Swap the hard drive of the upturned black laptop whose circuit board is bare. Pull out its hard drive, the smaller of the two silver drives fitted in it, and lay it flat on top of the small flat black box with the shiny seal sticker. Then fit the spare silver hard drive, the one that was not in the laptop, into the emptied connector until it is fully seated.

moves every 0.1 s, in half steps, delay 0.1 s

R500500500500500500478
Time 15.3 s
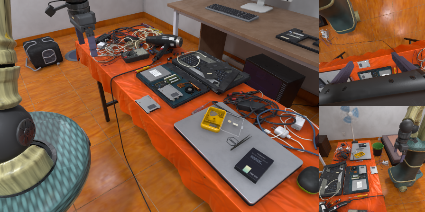C541 R435590431500600500443500582110e430489365

R506502501500502500500
R514506503500506500500
R528512508500512500500
R541520512500520500500
R553526514500528500500
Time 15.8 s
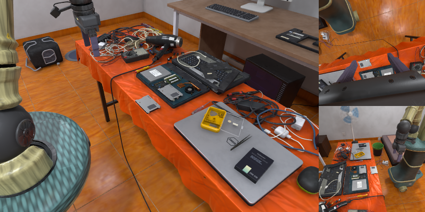C541 R441593433500600500451500587088e432491368

R561530516500534500500
R565532518500538500500
R567534519500538500500
R567534519500536500500
R568532517500536500500
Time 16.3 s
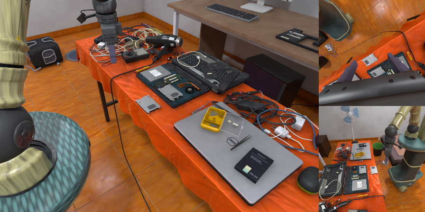C541 R459602437500600499483501599088e439498377

R568532517503536499500
R567532519503536499500
R567532519500536500500
R565534518500536500500
R566534516500536500500
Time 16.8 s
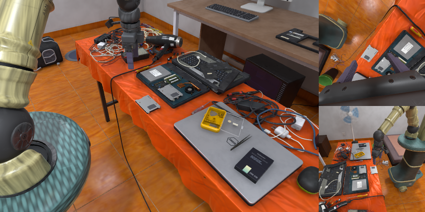C541 R478611443500600500518500598088e447508386

R568532517500538500500
R568532517501538498500
R565532518501536498500
R565532518500536500500
R565536518500536500500
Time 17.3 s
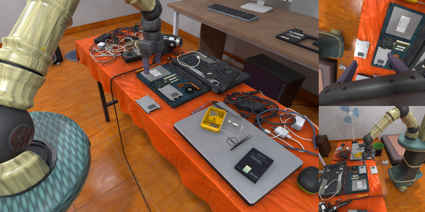C541 R496620447500600499551501586088e456522393

R559544517503536499500
R549552514503536499500
R537560510500536500500
R524566506500534500500
R511562501500526500500
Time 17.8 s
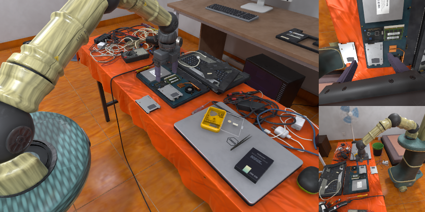C541 R508636451500600500577501564088e464539399

R503552499501514498500
R502536501501506498500
R499520502
R500510500
hold
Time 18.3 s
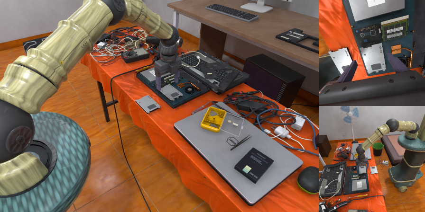C541 R509645451500600500582500558088e465545401

hold
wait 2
R498502504
R495506509
R493516514
R493524519
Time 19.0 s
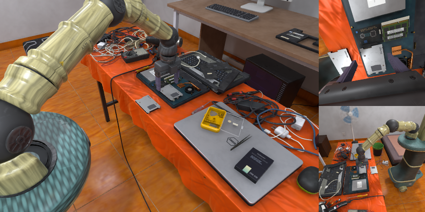C541 R508646452500600500582500558088e464547402

R495526513
R497522505
R499516502
R500512500
hold
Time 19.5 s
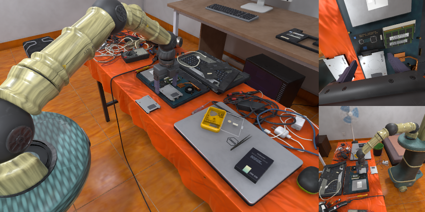C541 R507652455500600500581500558088e465553403

hold
hold
hold
R500500500500500500460
R500500500500500500460
R500500500500500500460
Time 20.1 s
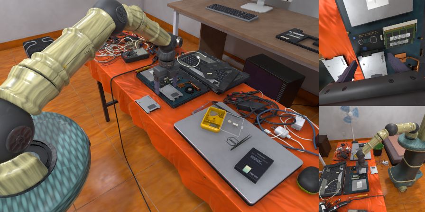C541 R507653455500600500581500558070e465553403

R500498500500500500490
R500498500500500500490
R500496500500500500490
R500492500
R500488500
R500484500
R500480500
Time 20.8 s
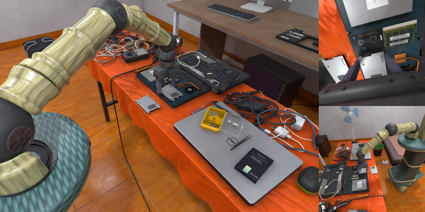C541 R507652455500600500582500558069e465552403

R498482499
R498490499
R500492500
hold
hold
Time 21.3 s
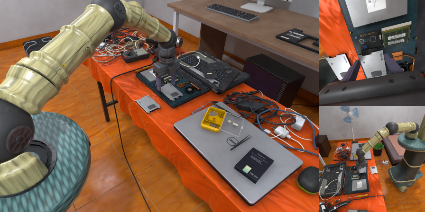C541 R507649455500600500581500558070e464550403

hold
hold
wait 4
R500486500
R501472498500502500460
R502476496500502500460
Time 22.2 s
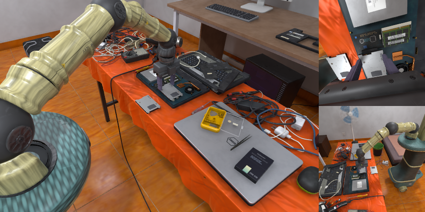C541 R507647455500600500582500558057e464548402

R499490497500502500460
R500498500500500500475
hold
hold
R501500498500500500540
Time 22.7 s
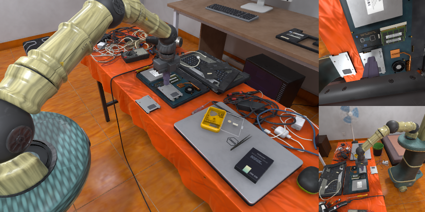C541 R507645454500600500582500557000e464547402

R504500493500500500540
R509498487500500500540
R514498482500500500540
R516500479500500500540
R516500479500500500529
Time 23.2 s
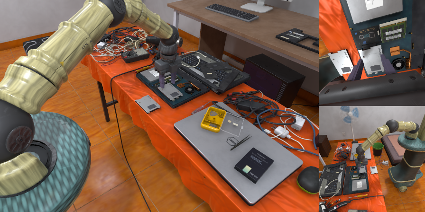C541 R510645451500600500582500557069e466545401

R515498481
R508498489
hold
hold
R501504498504500502500
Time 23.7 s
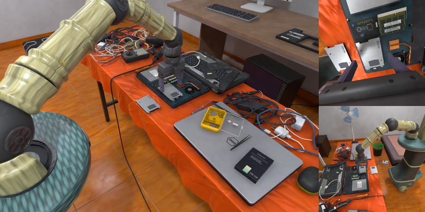C541 R512645448500600500582500557088e467544400

R501510498507498504500
R501516498508498506500
R500520500508498506500
R500520500
R500516500
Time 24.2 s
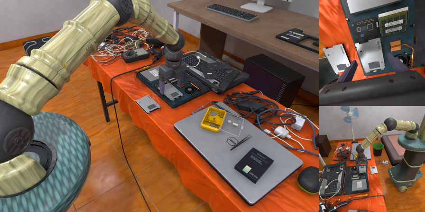C541 R512649448496600506581500558088e471545398

R499512502
R499510502
hold
hold
hold
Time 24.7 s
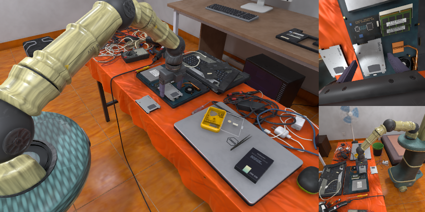C541 R512651448496600506581500558088e471547398

R498500499500500500460
R498500499500500500460
R500498500500500500460
R500500500500500500490
R500496500500500500490
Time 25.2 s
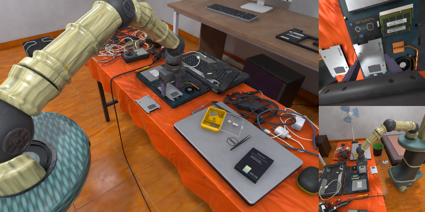C541 R512651448496600506581500558069e471547398

R500488500500498500490
R500476500
R501468498496500495500
R501462498492500494500
R501462498492500494500
